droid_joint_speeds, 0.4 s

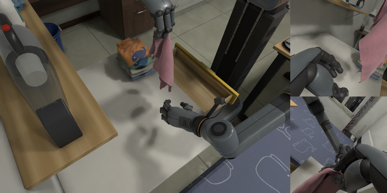R joints 57 31 -30 101 89 -86 -28, 537 31 1107, -1 11 -99, -8 99 11, 0, tips 18 44 121, 25 60 124, 6 59 124, -13 55 121. L joints 31 44 -39 55 -55 70 143, 555 164 875, -48 -64 -60, -80 60 0, 33, tips 17 -22 124, 26 -72 125, 6 -72 124, -15 -72 121. Torso joints 688. Base. Camera 879 423 1496, -34 -47 -82, -81 58 0

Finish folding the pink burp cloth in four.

[0.00, 0.00, 0.00, 0.00, 0.00, 0.00, 0.00, 1.00, 0.000, 0.000, 0.000, 0.000, 0.000, 0.000, 0.000, 0.000, 0.000, 0.000, 0.000, 0.000, -0.14, -0.01, 0.00, 0.22, -0.02, -0.19, 0.10, 0.72, -0.002, 0.002, -0.001, -0.001, 0.004, 0.000, 0.000, 0.002, 0.000, 0.000, 0.006, 0.000, 0.000, 0.000, 0.000, 0.000]
